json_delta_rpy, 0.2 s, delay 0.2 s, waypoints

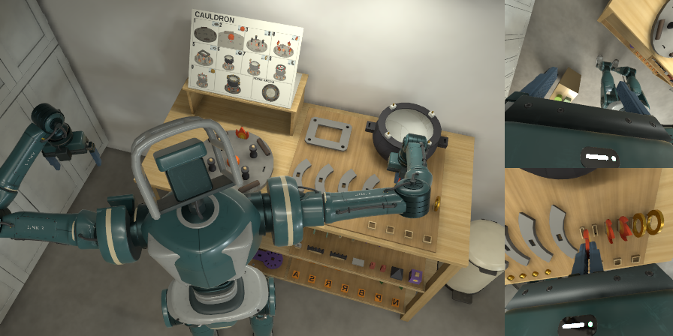R 281 -656 132, -1 0 -100, -36 -93 0, 5. L 298 364 403, 0 0 -100, 0 -100 0, 110. Base. Camera -483 -111 1469, 55 -3 -84, -10 -99 -4

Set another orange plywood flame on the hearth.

{"right": {"position": {"x": 54.2, "y": 77.4, "z": 13.4}, "rotation": {"roll": 0.4, "pitch": -0.1, "yaw": 8.9}, "grip": 0.00}, "left": {"position": {"x": 0.3, "y": 0.0, "z": 0.0}}, "base": {"forward": 0.1, "left": -0.4, "turn_left": 0.0}}
